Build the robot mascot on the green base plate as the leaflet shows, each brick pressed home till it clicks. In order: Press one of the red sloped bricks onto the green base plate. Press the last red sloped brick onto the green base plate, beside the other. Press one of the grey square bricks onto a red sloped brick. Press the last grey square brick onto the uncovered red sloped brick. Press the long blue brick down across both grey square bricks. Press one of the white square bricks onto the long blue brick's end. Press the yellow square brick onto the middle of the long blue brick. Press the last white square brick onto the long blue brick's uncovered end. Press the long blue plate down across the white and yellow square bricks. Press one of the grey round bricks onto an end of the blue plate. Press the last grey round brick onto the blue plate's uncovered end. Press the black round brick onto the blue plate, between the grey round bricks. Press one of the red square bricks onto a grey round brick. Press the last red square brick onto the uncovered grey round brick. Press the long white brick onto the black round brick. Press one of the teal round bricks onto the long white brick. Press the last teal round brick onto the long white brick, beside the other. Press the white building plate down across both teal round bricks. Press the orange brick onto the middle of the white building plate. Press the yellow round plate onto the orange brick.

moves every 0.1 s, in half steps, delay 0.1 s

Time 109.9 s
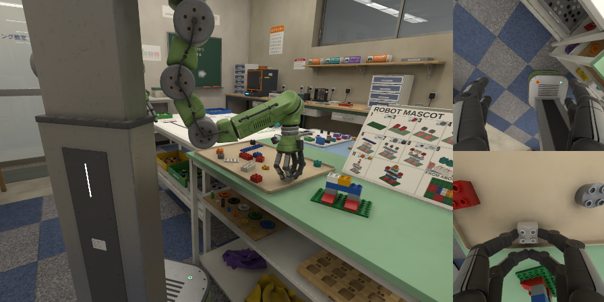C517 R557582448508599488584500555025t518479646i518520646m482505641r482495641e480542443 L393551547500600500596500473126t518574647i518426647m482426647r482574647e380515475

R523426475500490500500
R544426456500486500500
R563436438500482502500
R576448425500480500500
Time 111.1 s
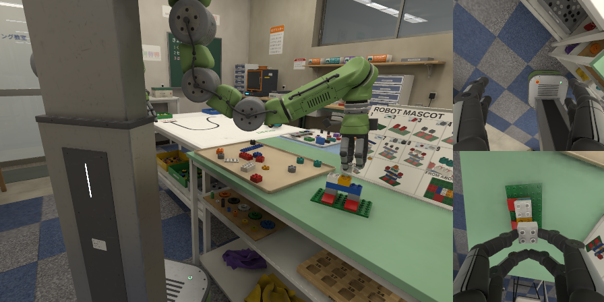C517 R595559412510599492561501579025t518479646i518520646m482505641r482495641e520524431 L393551547500600500596500473126t518574647i518426647m482426647r482574647e380515475

R516504478499498496500
R506502491
hold
hold
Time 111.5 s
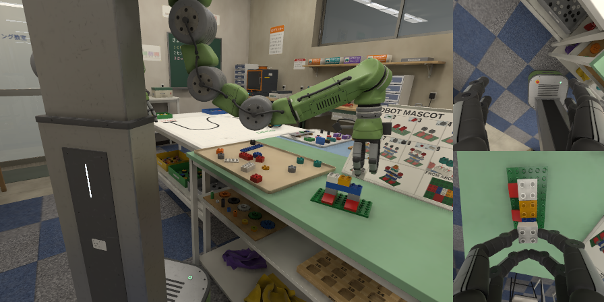C517 R599560408511599492560500580025t518479646i518520646m482505641r482495641e521523430 L393551547500600500596500473126t518574647i518426647m482426647r482574647e380515475

hold
hold
hold
R496498501
Re494476501
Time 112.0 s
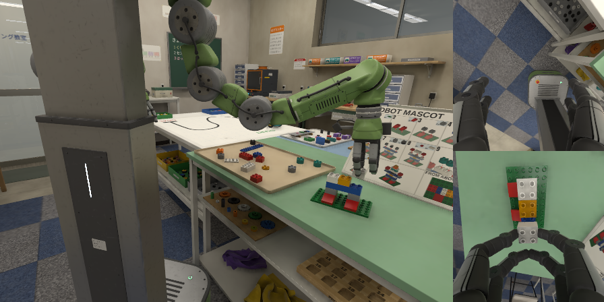C517 R599560408511599492560500580025t518479646i518520646m482505641r482495641e521524430 L393551547500600500596500473126t518574647i518426647m482426647r482574647e380515475

R498498500
hold
hold
R502516500
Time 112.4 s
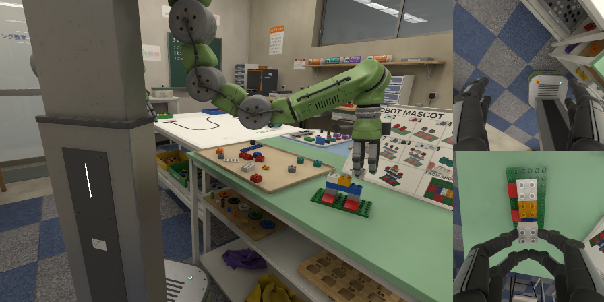C517 R599560408511599492560500580025t518479646i518520646m482505641r482495641e521523430 L393551547500600500596500473126t518574647i518426647m482426647r482574647e380515475

R502534500
R500536500
R498526500500500500500
R498516500
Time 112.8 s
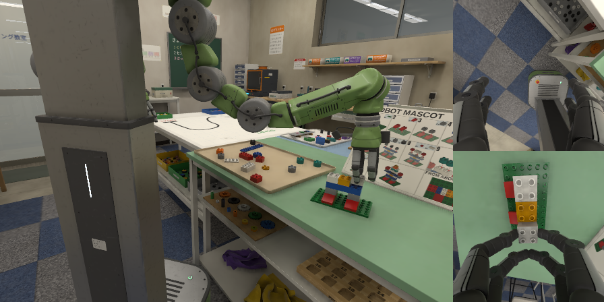C517 R599567408511599492560500580025t518479646i518520646m482505641r482495641e520526431 L393551547500600500596500473126t518574647i518426647m482426647r482574647e380515475

R498508502
R496502503
R495502503
R492502502
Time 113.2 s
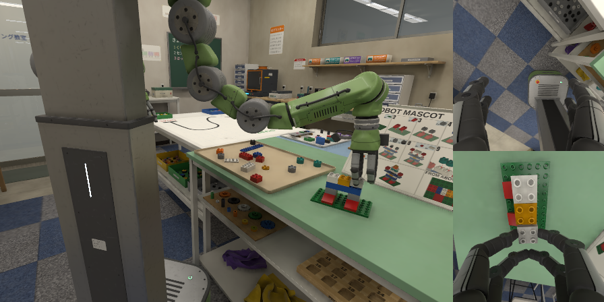C517 R599568408511599492560500580025t518479646i518520646m482505641r482495641e520526431 L393551547500600500596500473126t518574647i518426647m482426647r482574647e380515475

R491502498
R495502495
R497502495
R501502496
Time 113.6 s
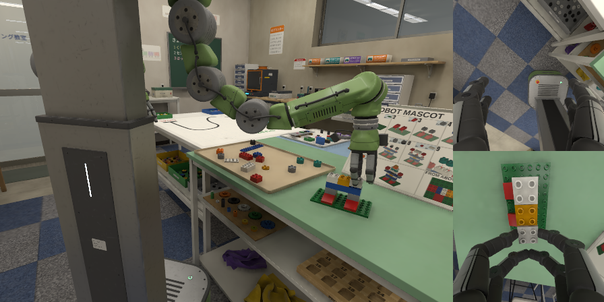C517 R598568408511599492560500580025t518479646i518520646m482505641r482495641e520526431 L393551547500600500596500473126t518574647i518426647m482426647r482574647e380515475

R504502499
R502502502
R499502504
R495506503
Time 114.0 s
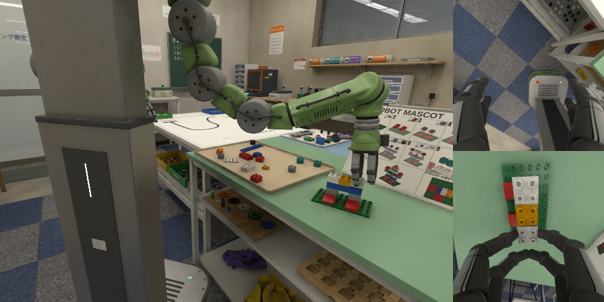C517 R599568408511599492560500580025t518479646i518520646m482505641r482495641e520526431 L393551547500600500596500473126t518574647i518426647m482426647r482574647e380515475

R494510499
R494516499
R494522499500500502500
R492526500
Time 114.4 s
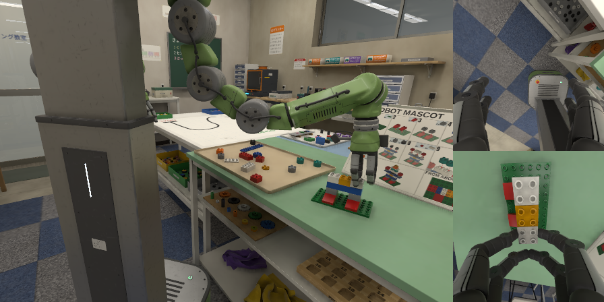C517 R599569408511599492560500580025t518479646i518520646m482505641r482495641e520526431 L393551547500600500596500473126t518574647i518426647m482426647r482574647e380515475

R492526500
hold
Rt500518493i500473489m500486493r500514493
R494516501t500506498i500490497m500495498r500505498
R494506499t500499500i500500501m500501500r500499500
